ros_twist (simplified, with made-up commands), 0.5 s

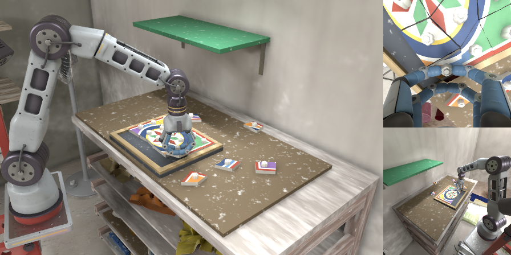R 795 -142 59, 0 -3 -100, 97 -25 1, 14, tips 18 -16 131, 18 15 130, -18 6 130, -18 -6 130. Base. Camera 404 -1126 712, 36 81 -47, 91 -41 0

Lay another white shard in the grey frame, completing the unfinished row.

twist: {linear: {x: 0.000, y: 0.000, z: -0.025}, angular: {x: 0.00, y: 0.00, z: 0.00}}
gripper: {position: 0.000}
thumb: {thumb_x: 0.000, thumb_y: 0.000, thumb_z: 0.000}
index: {index_x: 0.000, index_y: 0.000, index_z: 0.000}
middle: {middle_x: 0.000, middle_y: 0.000, middle_z: 0.000}
ring: {ring_x: 0.000, ring_y: 0.000, ring_z: 0.000}
cmd_vel: {linear: {x: 0.000, y: 0.000}, angular: {z: 0.000}}
